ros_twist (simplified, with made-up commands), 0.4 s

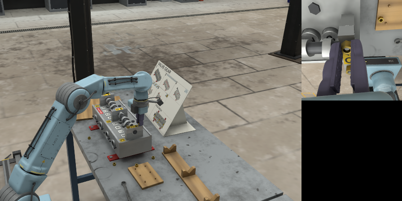R 609 188 185, -1 0 -100, 17 -99 0, 12. Base. Camera 83 -1005 922, 39 81 -43, 90 -43 1

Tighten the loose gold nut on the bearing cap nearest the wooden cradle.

twist: {linear: {x: -0.001, y: -0.001, z: 0.000}, angular: {x: 0.01, y: 0.00, z: -0.01}}
gripper: {position: 0.027}
cmd_vel: {linear: {x: 0.000, y: 0.000}, angular: {z: 0.000}}
